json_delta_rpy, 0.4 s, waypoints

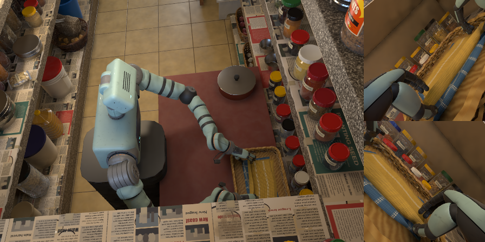R 568 -295 841, 31 0 -95, 95 -1 31, 21, tips 12 23 104, 18 57 107, 4 57 105. L 570 -95 842, 30 -8 -95, -92 25 -31, 34, tips 12 -18 105, 18 -62 106, 3 -68 106. Base. Camera 380 -713 2270, -6 52 -85, 99 -5 -11

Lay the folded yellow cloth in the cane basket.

{"right": {"position": {"x": -30.0, "y": 1.6, "z": 60.0}, "rotation": {"roll": 0.0, "pitch": 0.0, "yaw": 0.1}, "grip": 0.81, "thumb": {"thumb_x": 0.8, "thumb_y": -24.8, "thumb_z": 0.1}, "index": {"index_x": 0.4, "index_y": 23.8, "index_z": -1.3}, "middle": {"middle_x": -0.1, "middle_y": 23.3, "middle_z": -0.1}}, "left": {"position": {"x": -30.0, "y": 1.6, "z": 60.0}, "grip": 0.87, "thumb": {"thumb_x": 0.6, "thumb_y": 20.4, "thumb_z": 0.1}, "index": {"index_x": 0.0, "index_y": -18.2, "index_z": -0.1}, "middle": {"middle_x": 0.0, "middle_y": -11.9, "middle_z": 0.0}}, "base": {"forward": -0.1, "left": 0.0, "turn_left": 0.0}}
